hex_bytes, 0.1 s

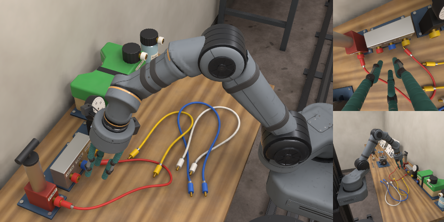R -175 912 680, -31 95 1, -4 -3 100, 36. Base. Camera 989, 1 71 70, 100 -1 0

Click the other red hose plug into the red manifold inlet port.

7638C97EF8087F678BB79800800800
